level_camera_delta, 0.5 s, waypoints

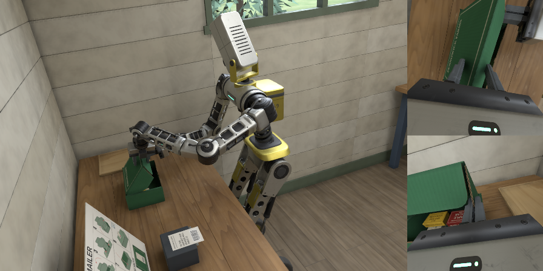R -388 766 1344, -93 13 -33, -34 -1 94, 3. L -359 709 1194, -24 91 34, 93 10 36, 47. Base. Camera 892, -5 45 89, 99 10 0

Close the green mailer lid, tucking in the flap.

R544494515499497500518 L499500500500499500490 B500500500
